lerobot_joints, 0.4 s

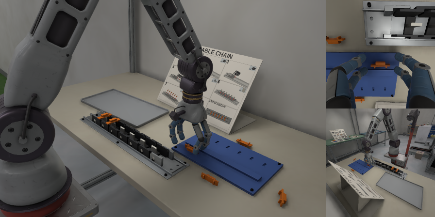R joints 16 24 122 0 34 -108, 727 -123 887, 0 0 -100, -4 100 0, 65, tips 18 -41 147, 18 40 147, -18 41 147, -18 -41 147. Torso joints 378. Base. Camera 154 -574 1341, 64 64 -42, 71 -70 3
{"j1.pos": 15.9, "j2.pos": 24.0, "j3.pos": 122.3, "j4.pos": 0.0, "j5.pos": 33.7, "j6.pos": -108.2, "grip.pos": 52, "thumb_x.pos": 18.3, "thumb_y.pos": -40.6, "thumb_z.pos": 146.6, "index_x.pos": 18.4, "index_y.pos": 40.4, "index_z.pos": 146.8, "middle_x.pos": -18.4, "middle_y.pos": 40.5, "middle_z.pos": 146.6, "ring_x.pos": -18.4, "ring_y.pos": -40.7, "ring_z.pos": 146.6, "t1.pos": 378.4, "forward.pos": 0.0, "left.pos": 0.0, "turn_left.pos": 0.0}

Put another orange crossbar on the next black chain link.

{"j1.pos": 15.8, "j2.pos": 25.0, "j3.pos": 122.8, "j4.pos": -0.1, "j5.pos": 32.3, "j6.pos": -107.5, "grip.pos": 52, "thumb_x.pos": 18.3, "thumb_y.pos": -41.3, "thumb_z.pos": 146.6, "index_x.pos": 18.4, "index_y.pos": 40.7, "index_z.pos": 146.9, "middle_x.pos": -18.4, "middle_y.pos": 40.8, "middle_z.pos": 146.7, "ring_x.pos": -18.4, "ring_y.pos": -40.9, "ring_z.pos": 146.6, "t1.pos": 378.4, "forward.pos": 0.0, "left.pos": 0.2, "turn_left.pos": 0.0}
